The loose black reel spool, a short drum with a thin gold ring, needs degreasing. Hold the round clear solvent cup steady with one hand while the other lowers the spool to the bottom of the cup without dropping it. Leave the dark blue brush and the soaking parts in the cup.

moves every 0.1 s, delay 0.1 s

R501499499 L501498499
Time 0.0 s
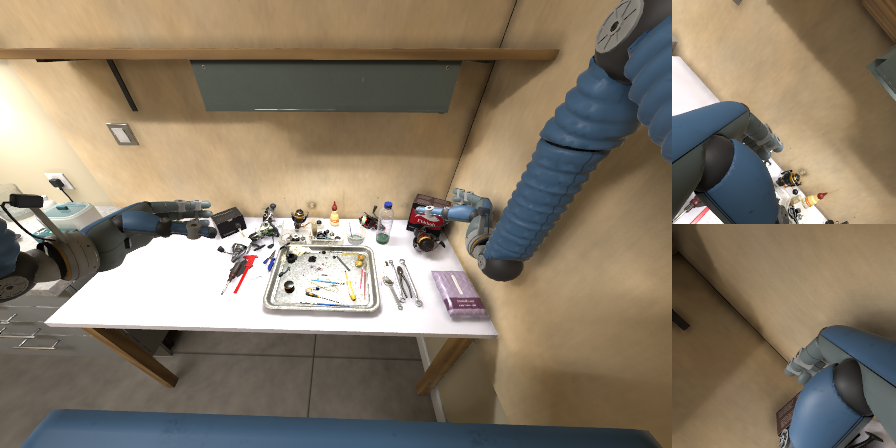C538 R592603417452525584586495551154t526483696i537667699m507668700r478668694e590490328 L415584367584529546553480417154t526517696i537333699m507332700r478331694e396461301

Ri499500500m500497500
Ri496500500m500469498r500484502
Ri493500499m501430477r500434490
Ri491500499m503414440r502406454
R500498499m503439433r504421417
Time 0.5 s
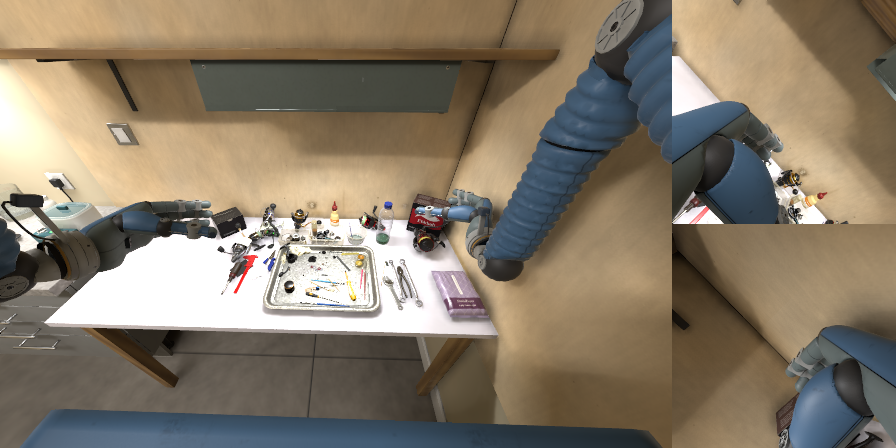C538 R592603417452525584586495551140t526483696i533666698m507631695r478643695e590490328 L415584367584529546553480417154t526517696i537333699m507332700r478331694e397461301

Rm503474452r504464427
Rm501494481
Rm500498490r500500489
Rm500500493r500500497
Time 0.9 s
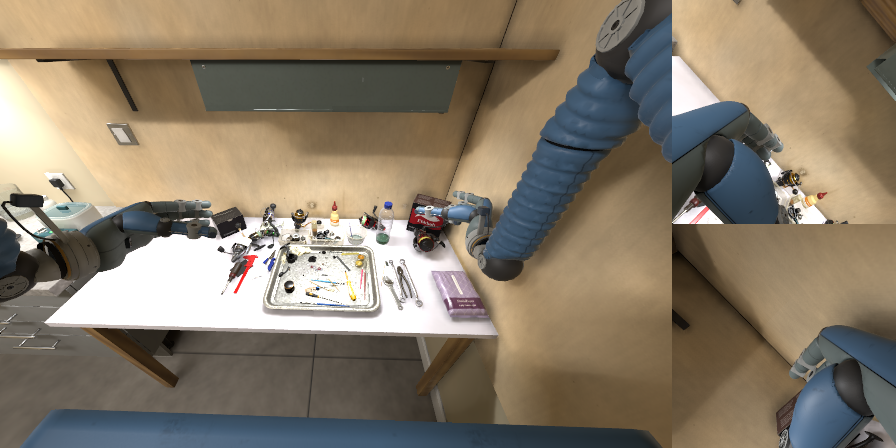C538 R592603418452525584586495551110t526482696i527667697m511570627r482565610e590490328 L415584367584529546553480417154t526517696i537333699m507332700r478331694e397461301

hold
hold
hold
Li498500500m500515500r500506501
Li494500500m500555488r499536498
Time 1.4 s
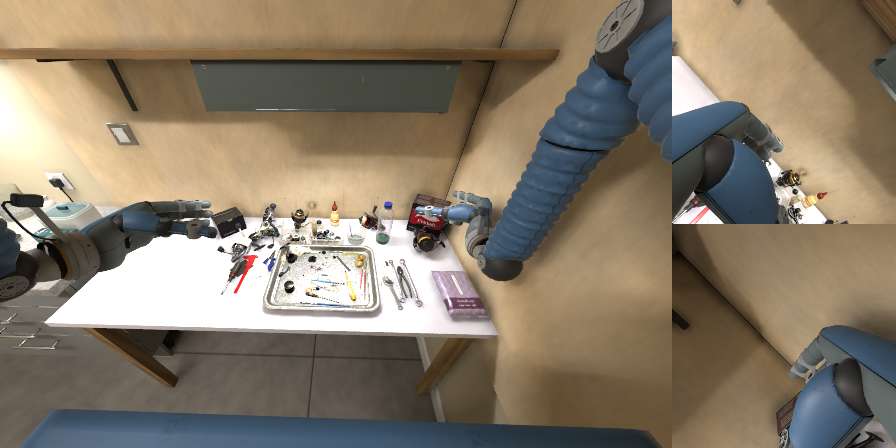C538 R592603418452525584586495551110t526482696i527667697m511570620r482565607e590490328 L415584367584529546553480417154t526517696i537333698m507333700r478332694e397461301

Li491500499m502586453r501590469
Li492500499m503575429r503593429
Lm503539442r505558420
Lr503515446
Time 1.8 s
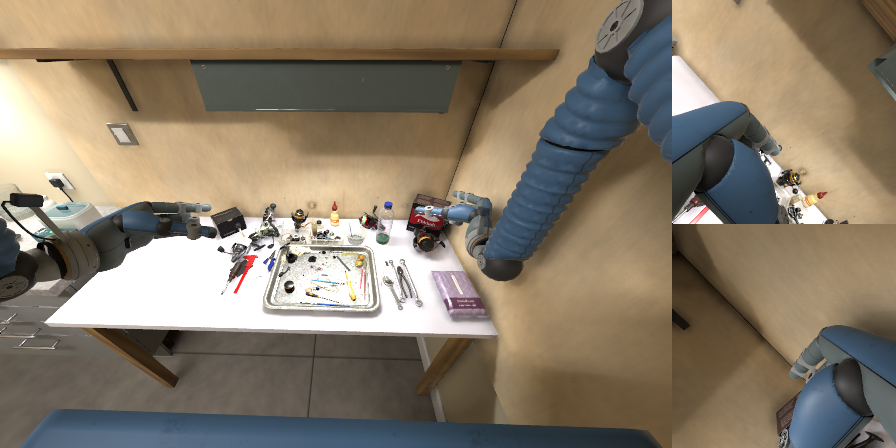C538 R592603418452525584586495551110t526482696i527667697m511570620r482565607e590490328 L415584367584529546552479417111t526517696i528336699m509425641r480431642e397460301

Lm501503489
Lm501500493r500500494
hold
hold
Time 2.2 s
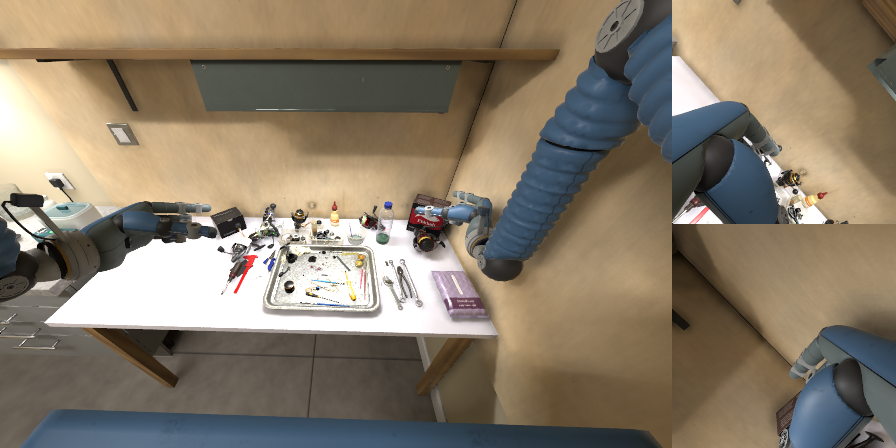C538 R592603418452525584586495551110t526482696i527667697m511570620r482565607e590490328 L415584367584529546553480417109t526518696i527336699m511430621r481436607e397460301

Lm500500499
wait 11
R491502495499499499500t500503501i500489502 L501500498t500497501i500504501
R480505491497499497500t500511502i500481502 L501503499501501501500t500489502i500513501
R463510485494498495500t500512501i500483501 L502508499501503501500t500489502i500512501
R452513482492498494500t500511500i500487500e460497502 L503512500501504502500t500489500i500508499
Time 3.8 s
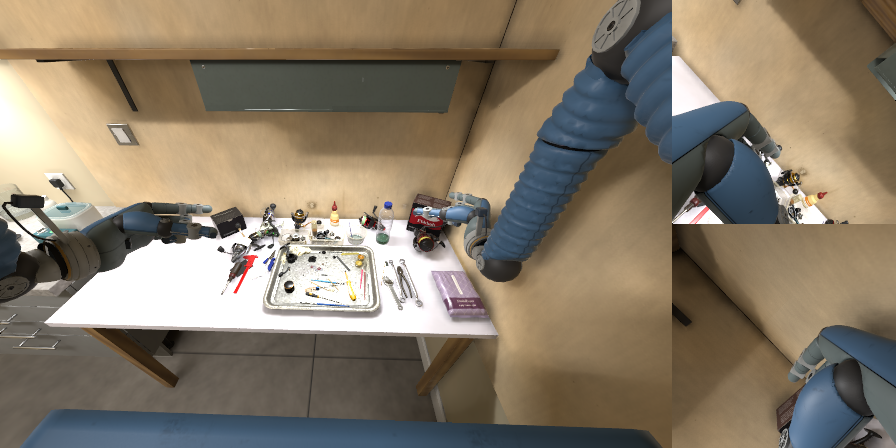C538 R589604416451527583585495552100t527486697i527655700m511570620r482565607e588490328 L415584367584529546552480417102t527514697i527343701m511430620r481436607e396461302

R444515480491497493500t500510500i500487500e453496500 L504517501501506502500t500490499i500509499
R442516479491497493500t500512500i500486500e451497499 L505520501501506503500t500490500i500510500
R442517479491496493500t500513500i500487500e451496496 L507523501501507503500t500488500i500505500
R442516479491496493500t500512500i500487500 L508523501502507503500t500494500i500503500
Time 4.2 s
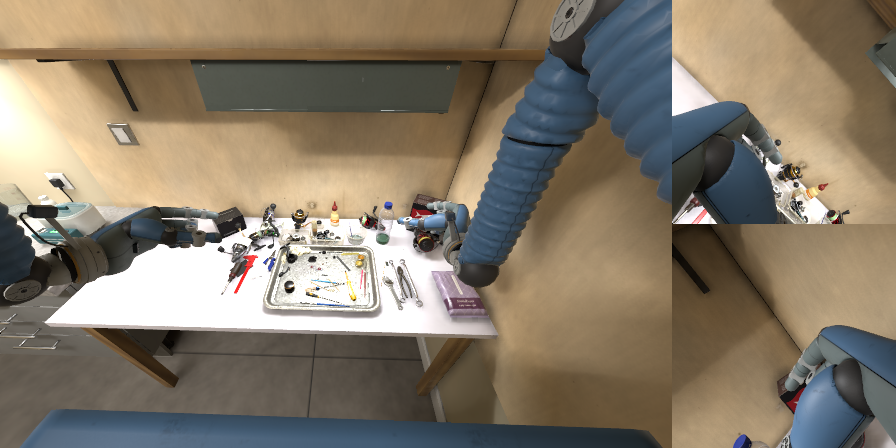C538 R571610409452539579584493554076t527502698i527637700m511570620r482565607e572487328 L417591367586531541547482414079t527499698i527357700m511430620r481436607e394467307

R442516479490496493500t500511500i500488500e465495493 L508524501502507503500t500496500
R442515479490496493500t500511500i500488500e476495494 L508523501502507503500i500502500
R443515478490496493500t500511500i500489500e487496496 L508523501502507504500t500495500i500506500m500500497r500499497
R442515478491495493500t500511500i500496500e491499498 L508524501501507504500t500499500i500502500m499500500r500499500
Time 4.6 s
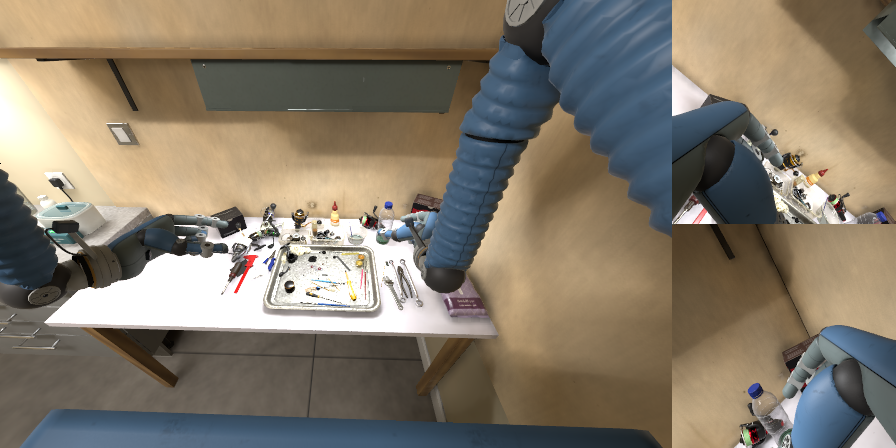C539 R547622397456552573582492556053t527517698i527621700m511570620r482565607e554490321 L417605366589533531537486408071t527492698i527360700m511430620r481436607e387481313

R442515479491495493500t500510500i500496500e498503501 L508524500501507504500t499499500i499499500m500500501r500500501
R442516480491495494500t500510500e502507504 L508524501501507504500
R442516480490495494500t500501500e499509505 L508524501502507504500
R442517480490495494500t500508499i501490499m500500497r500500497e496512506 L508524501502507504500i500499500
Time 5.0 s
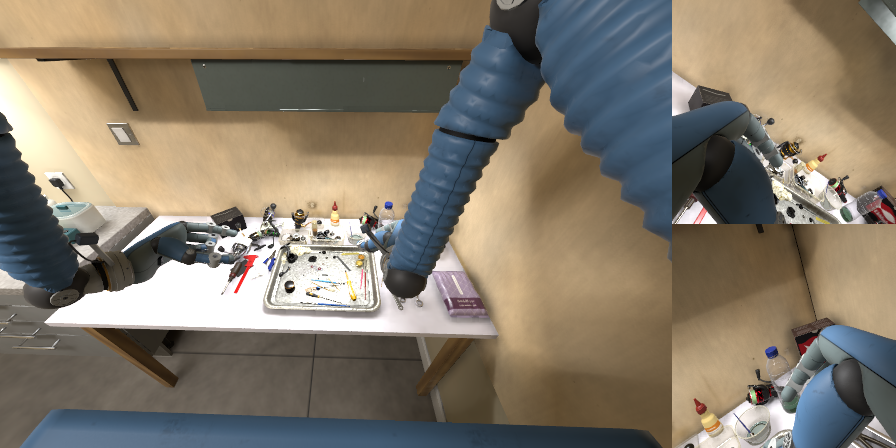C539 R527629389459565564579490560037t527530698i527615700m511570619r482565607e550490320 L420615366590536523529489405069t526490698i526361700m511430620r481435607e387490318

R442517480490495494500t500503500i500499500m500501500r500500499e495516508 L508524501502507504500
R442518480491495494500t500511499i500494499m500500498r500500498e498524512 L507524501501507504500
R443518481491495494500t500501500i499504500m500500502r500500502e500528514 L508522501501507504500
R443519481491495495500e498533515 L508521501501506504500
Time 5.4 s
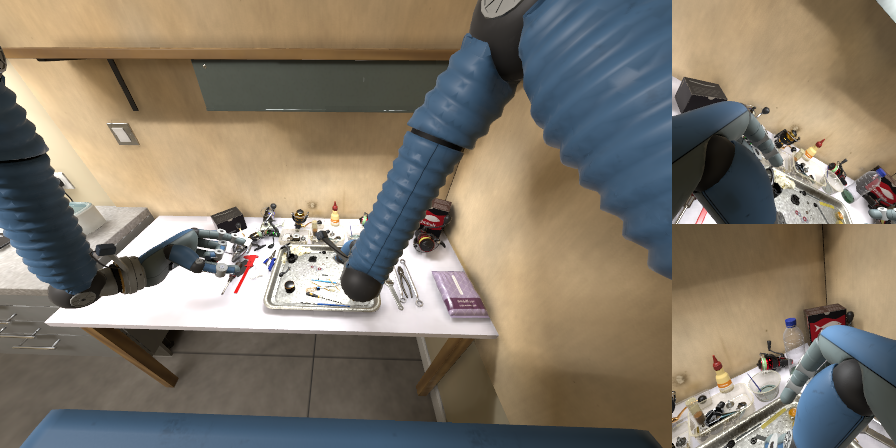C539 R506637382463576554576491564029t527536698i528611699m511570618r482565605e547495322 L422625367591539515519493402069t526490698i526361700m511430620r481435607e387499324

R443520481491495495500i499504501e498538516 L507519501502505503500
R443521481491495495500e496545517 L506518500502505503500
R444523481491495495500e494549516 L505515500501504503500
R446523481492496495500e490553514 L505513500501504503500
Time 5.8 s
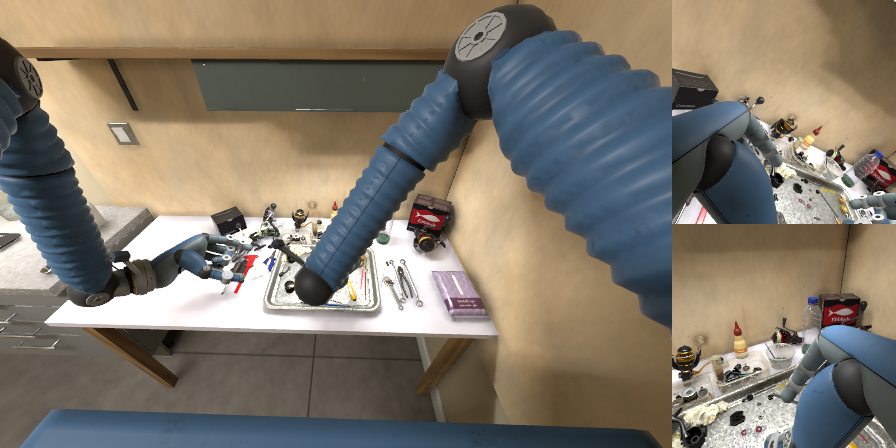C539 R485645374469585543573492568030t527536698i527614700m511570619r482565607e544507327 L425633367590542508511495401069t526490698i526360700m511430620r481435607e389506327

R451522482493496496500e489552511 L504509500501503502500
R458519484494496497500e492549509 L504507500
R470514490496497498500e496542507 L503504500500501501500
R481509493497498500500e499532505 L502502499500501501500
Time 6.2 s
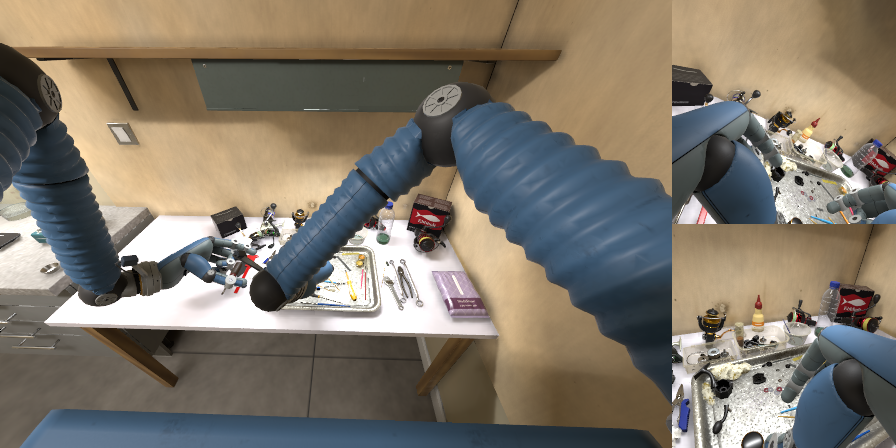C539 R467653367474591533570494571031t527535698i527614700m511570619r482565607e540525330 L426637367590544505507496400069t526490698i526360700m511430620r481435607e390510329

R492504496e501518503
R498501498e503509502
R501499499
R501499500501499501500
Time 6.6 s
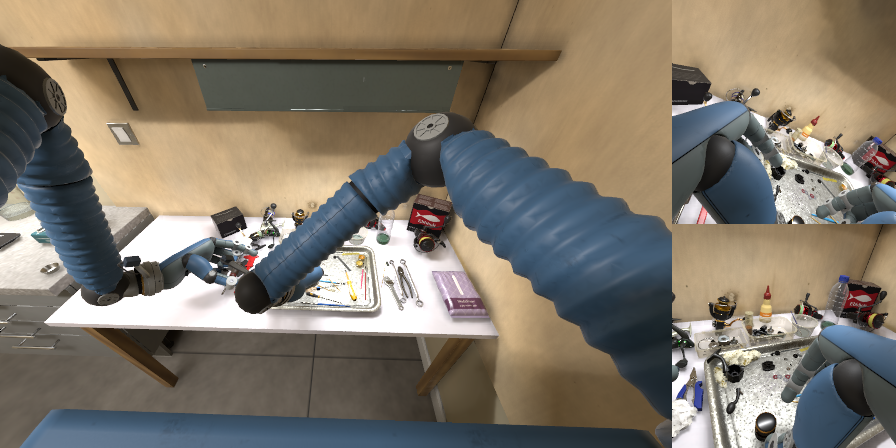C539 R461656366475592530569495572031t527535698i527614700m511570619r482565607e539532332 L426638367590544504506496400069t526490698i526360700m511430620r481435607e390511330

R501498500
hold
hold
R501497499 L502498499
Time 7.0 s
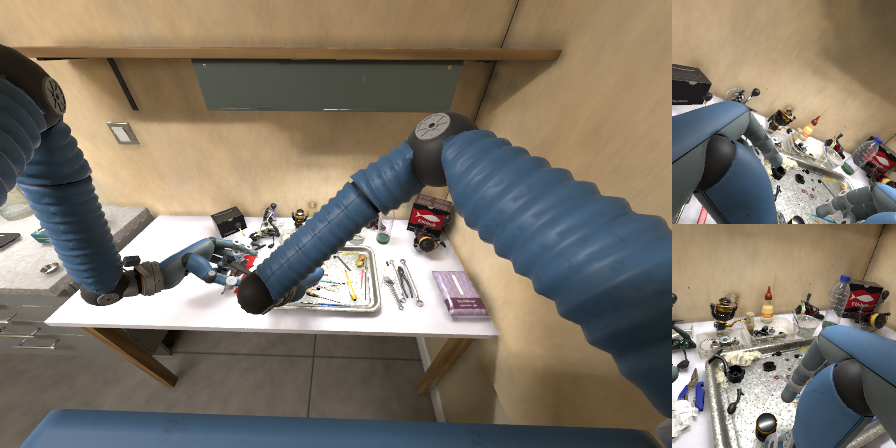C539 R461656366474592530568495573031t527535698i527614700m511570619r482565607e539532332 L426638367590544504506496400069t526490698i526360700m511430620r481435607e390510330

R502497498 L502497498
hold
hold
R501498499
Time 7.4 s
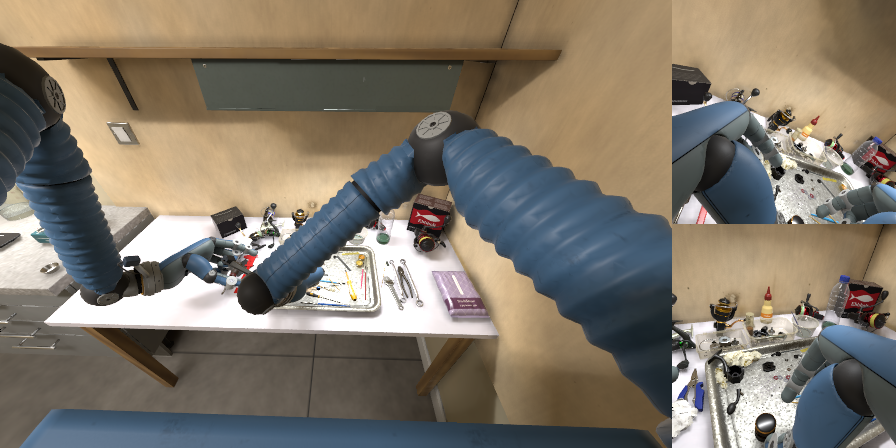C539 R462656366474592530568495573031t527535698i527614700m511570619r482565607e540531332 L427638367589544504506496400069t526490698i526360700m511430620r481435607e391510330

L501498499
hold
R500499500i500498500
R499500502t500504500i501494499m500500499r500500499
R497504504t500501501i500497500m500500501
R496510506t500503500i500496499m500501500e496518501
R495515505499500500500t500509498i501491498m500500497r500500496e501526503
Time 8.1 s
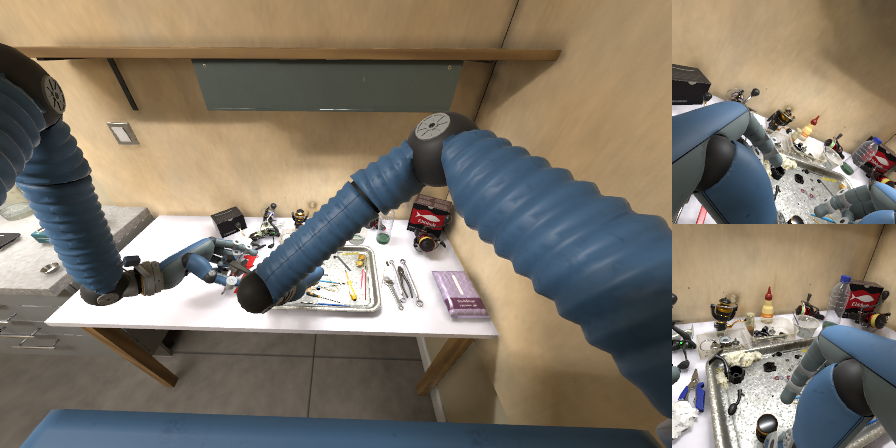C539 R461656367474592530568495573027t527538698i528611700m511570619r482565606e539532332 L427638367589544504506496400069t526490698i526360700m511430620r481435607e391510330

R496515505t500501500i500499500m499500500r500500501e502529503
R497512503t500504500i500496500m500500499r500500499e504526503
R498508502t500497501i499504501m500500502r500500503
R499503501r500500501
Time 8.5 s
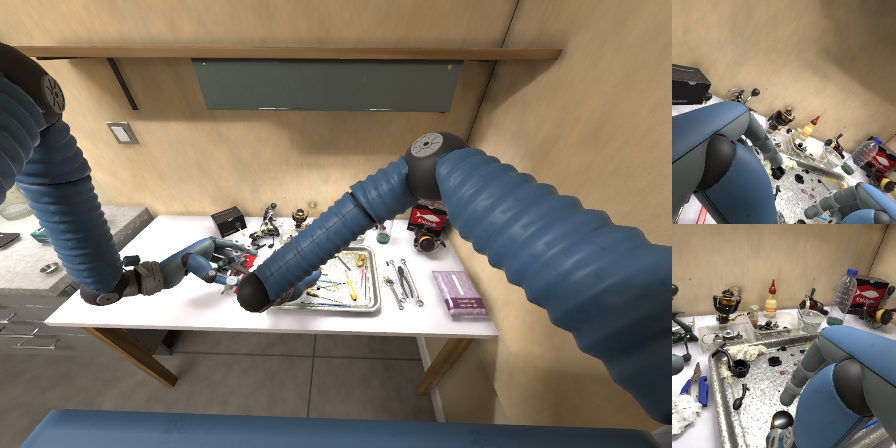C539 R459662369475592529568496573022t527541698i528608699m510570618r482565605e540540333 L427638367589545504506496400069t526490698i526360700m511430620r481435607e391510329

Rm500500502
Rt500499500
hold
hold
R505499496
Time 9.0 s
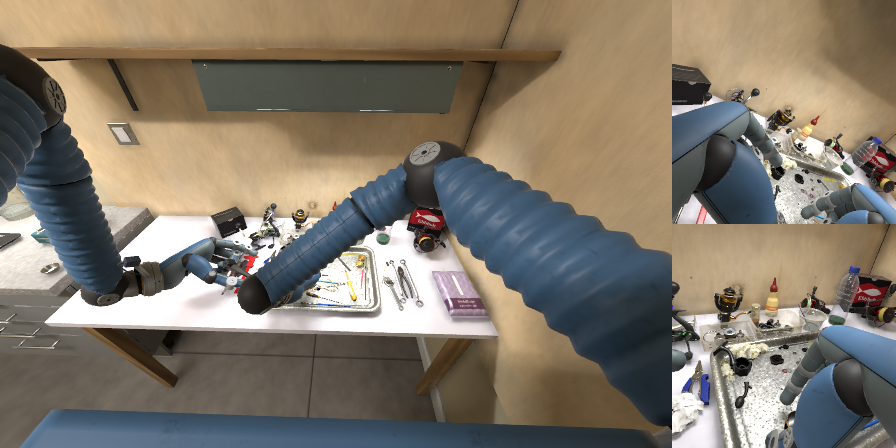C539 R459664369474592529568496573024t527540698i528609700m511570620r482564606e540543333 L427638367590544504506496400069t526490698i526360700m511430620r481435607e391510330

R509499493
R513499490501501500500
R515499489
R513499490
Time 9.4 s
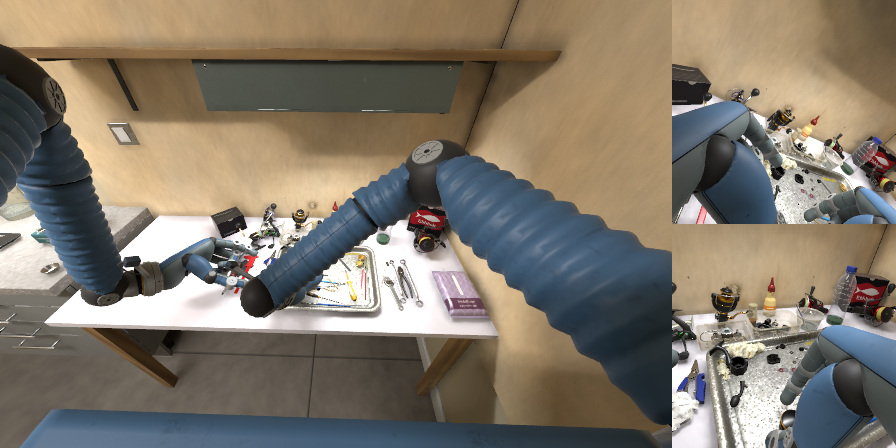C539 R461664367474592530568495573024t527540698i528609700m511570620r482565606e541542333 L427638367590544504506496400069t526490698i526360700m511430620r481435607e391510330

R509499492
R505499496
R502499497
hold
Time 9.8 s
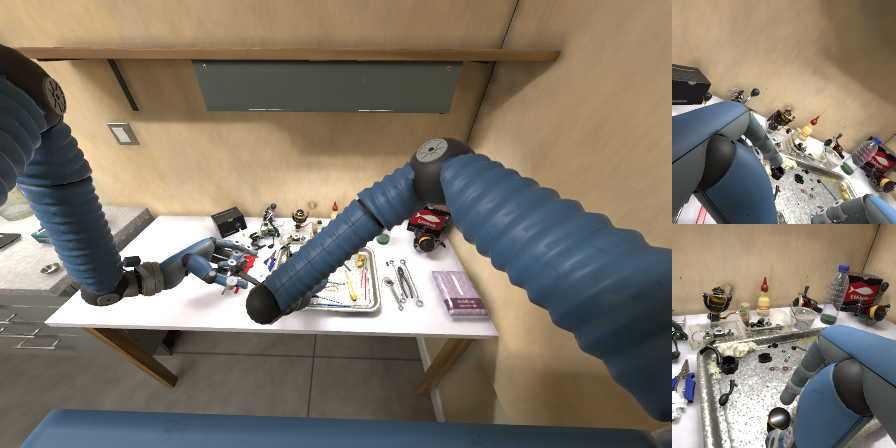C539 R464664365474592530569495572024t527540698i528609700m511570620r482564606e543542334 L427638367590544504506496400069t526490698i526360700m511430620r481435607e390510330

hold
hold
Rt500504500i500497500
Rt500505500i500496500
hold
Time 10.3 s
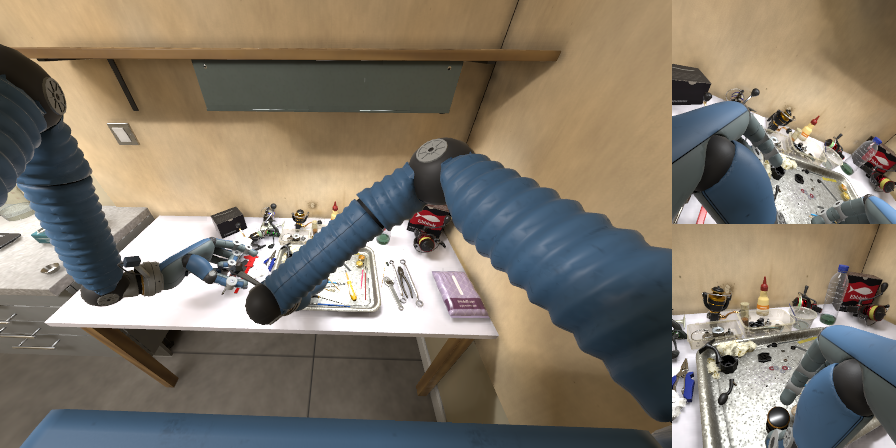C539 R465664365475592530569495572023t527540698i528609700m511570620r482564606e543542334 L427638367590544504506496400069t526490698i526360700m511430620r481435607e390510330

Rt500504500i501496500
Rt500503500i501496500
Rt499503500i500496500
Rt499499500i499501500
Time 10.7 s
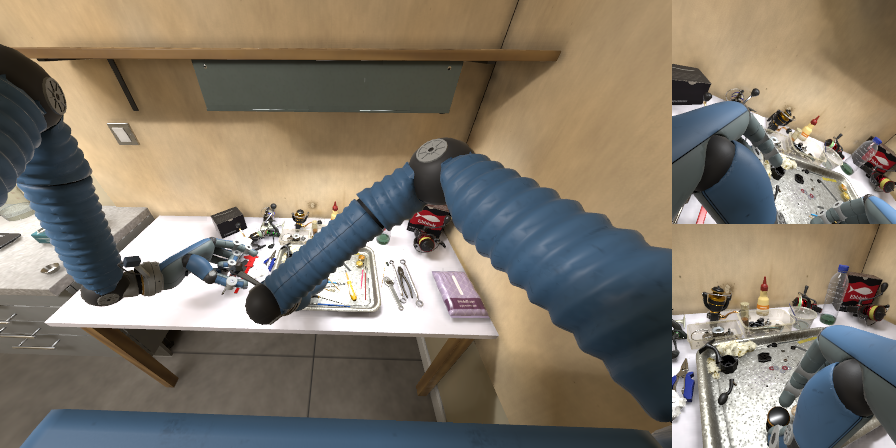C539 R465664365475592530569495572015t527546698i529604700m511570620r482564606e543542334 L427638367590544504506496400069t526490698i526360700m511430620r481435607e390510330

Rt500502499i500497499m500500499r500500499
Rt501506498i501493498m500500495r500500496
Rt501510498i501490498m500499495r500500495
Rm500499495r500500495
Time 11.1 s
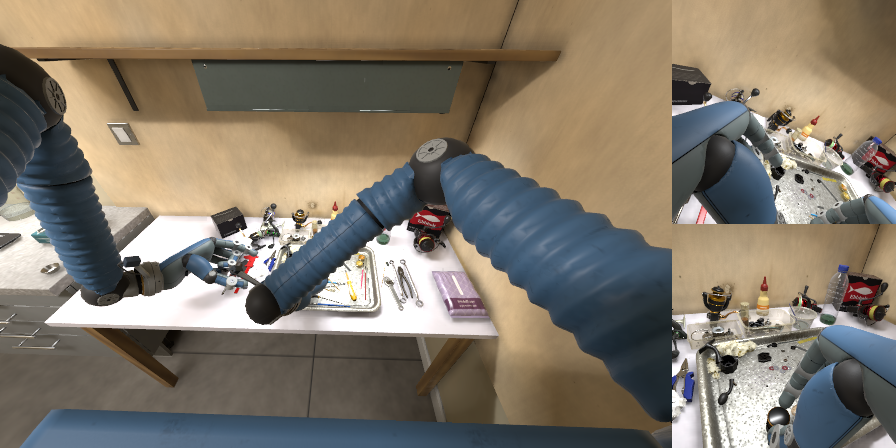C539 R465664365475592530569495572013t527547697i528602699m511570617r482565604e543542334 L427638367590544504506496400069t526490698i526360700m511430620r481435607e390510330

Rm500500495r500500495
Rt500510498i501491498m500500495r500500495
Rm500500495r500501495
Rt501510498m500500495r500501496
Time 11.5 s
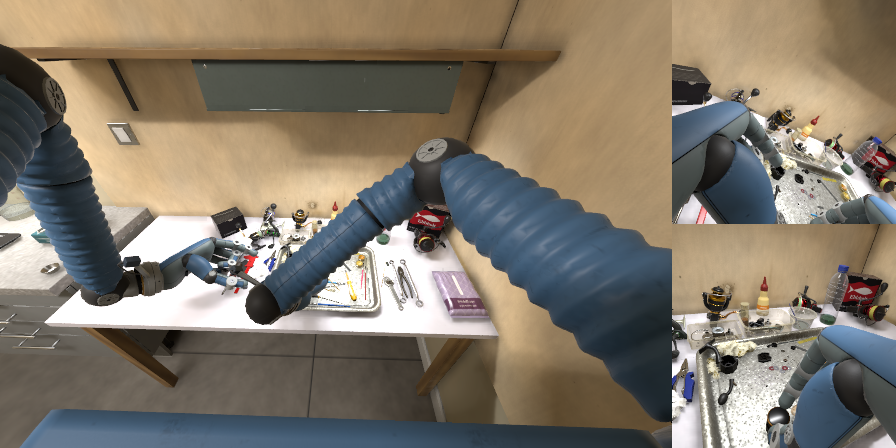C539 R465664365475592530569495572012t526548698i528602700m511570611r482565597e543542334 L427638367590544504506496400069t526490698i526360700m511430620r481435607e390510330

Rm500500495r500501496
Rm500500495r500501496
hold
Rm500501497r499502498
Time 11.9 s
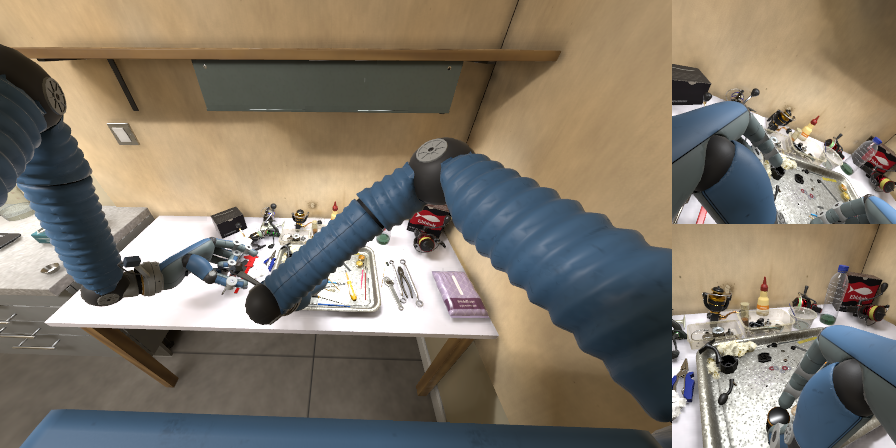C539 R465664365475592530569495572012t526548698i528602700m511570604r482566592e543541334 L427638367590544504506496400069t526490698i526360700m511430620r481435607e390510330

R501500499
Rm500502498r500502499
hold
hold
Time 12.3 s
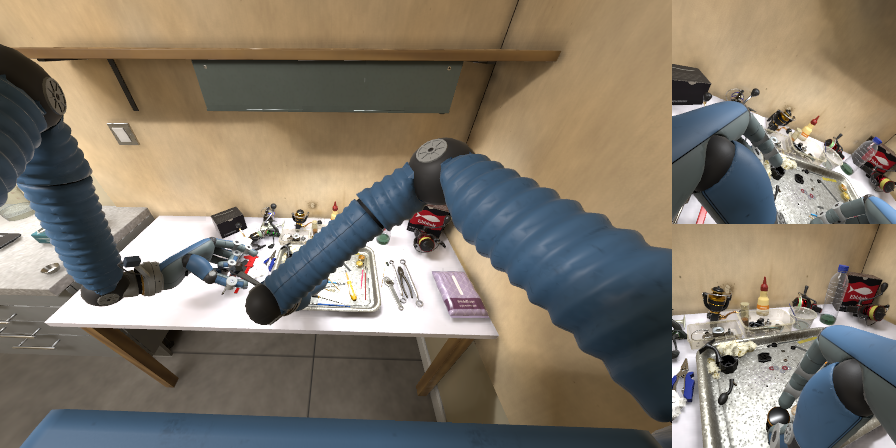C539 R465664365475592530569495572013t526548698i528602700m511572602r481569590e543542334 L427638367590544504506496400069t526490698i526360700m511430620r481435607e390510330

Rt501505499i501495499
Rt499500500i500499500m500499501r500499500
Rt500498500i500502500
Rt500497500i500503500
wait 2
R501499499i499501500m500499504r500499504
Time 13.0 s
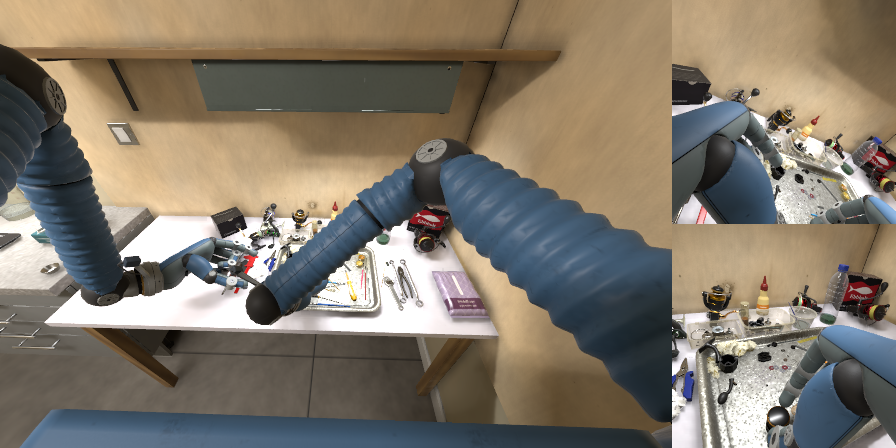C539 R465665365475592530569495572018t526544698i528605700m511571602r482568590e543542334 L427638367590544504506496400069t526490698i526360700m511430620r481435607e390510330

R501501499m500499509r500498508
R501502499t500505500i500496500m499500517r500497516
hold
Ri501495500
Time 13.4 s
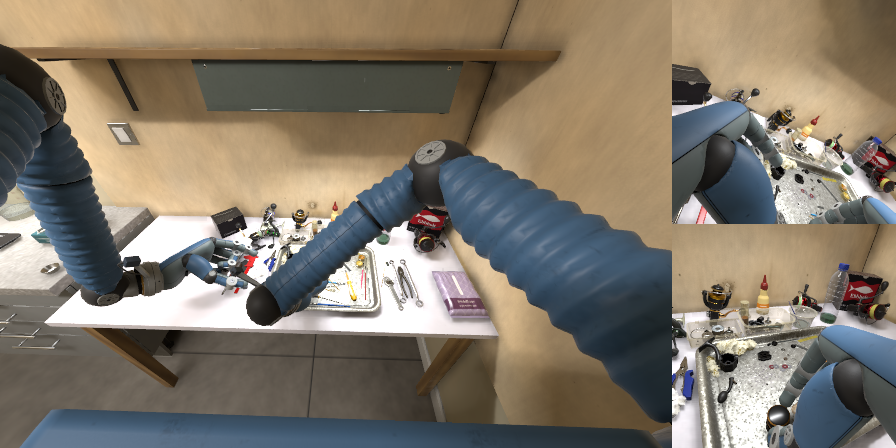C539 R465665365475592530569495572015t526546698i528604700m511569615r482565603e543542334 L427638367589544504506496400069t526490698i526360700m511430620r481435607e390510330

Rt500501499i500498499m500500501r500500501
Rt501505498i501494498m500500496r500501497
Rt501509497i501490497m500499495r500500495
Rt501510498m500499495r500500495
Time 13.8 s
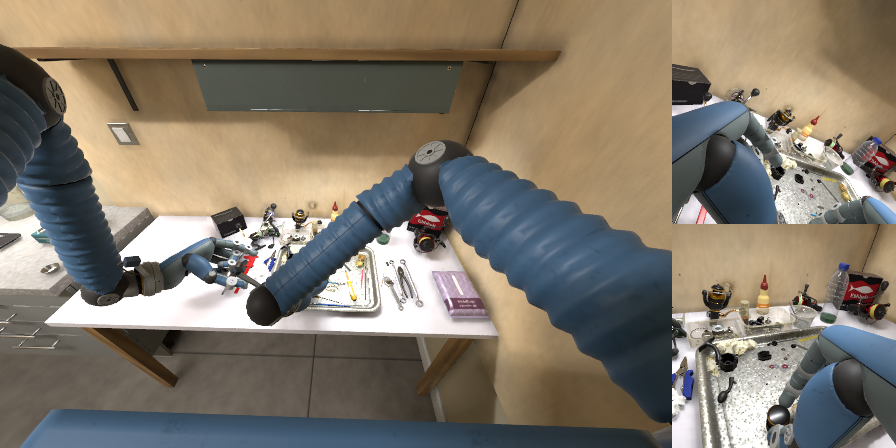C539 R465665365475592530569495572014t526547697i529603700m511570617r482565605e542542333 L427638367590544504506496400069t526490698i526360700m511430620r481435607e390510330

Rm500500495r500500495
Rm500500495r500500495
Rm500500495r500501495
Rm500500495r500501496
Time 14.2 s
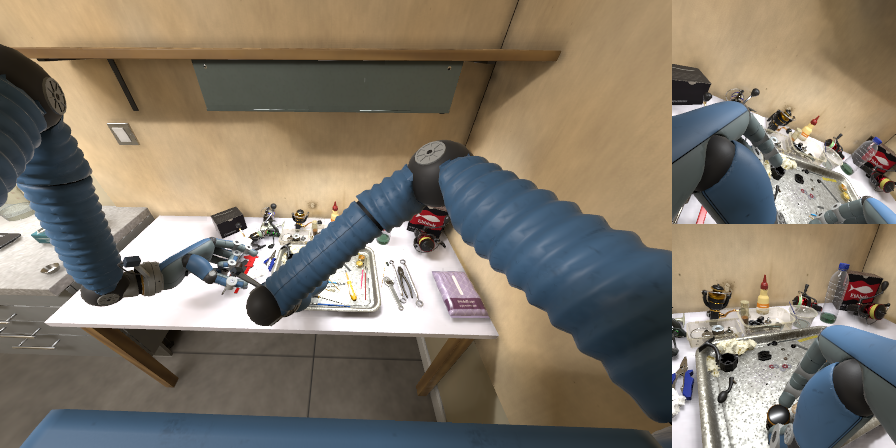C539 R465665365475592530569495572013t526547697i528602699m511570611r482565598e542542333 L427638367590544504506496400069t526490698i526360700m511430620r481435607e390510330

Rm500500495r500501496
Rt501505499i501496499m500500499r500500499
Rt500499500i500499500m500500503r500499502
Rt500498500i500501500
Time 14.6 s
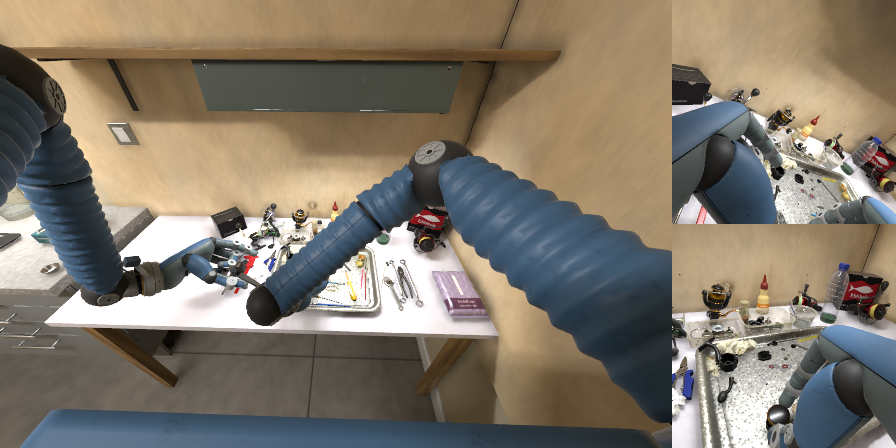C539 R465665365475592530569495572013t526547698i529603700m511570607r482566594e542542333 L427638367590544504506496400069t526490698i526360700m511430620r481435607e390510330

Rt500498500i499502500
Rt500499500
Ri500501500
R501498499t500499500m500500502r500500502
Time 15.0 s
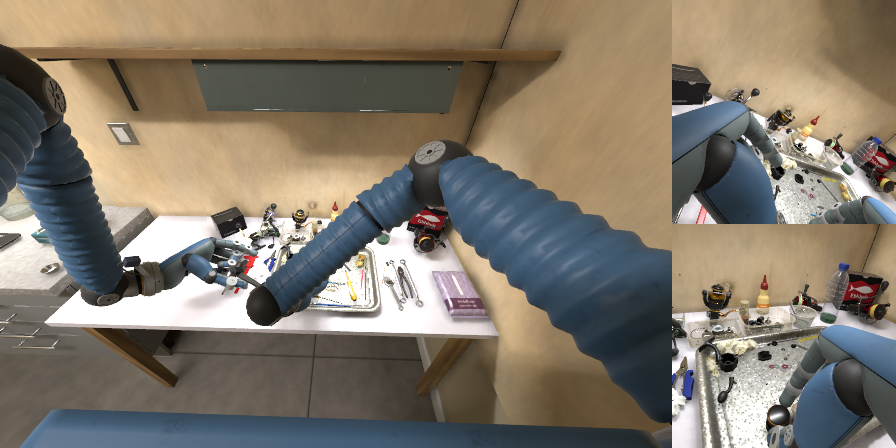C539 R465665365475592530569495572017t526545698i528605700m511570610r482565597e542542333 L427638367590544504506496400069t526490698i526360700m511430620r481435607e390510330

R501496499t500498500i500501500m500499505r500500506
Rt500504500i500496500m500500509r500500509
Rt500504500
R501498499r500500504
Rt500501500i500499500
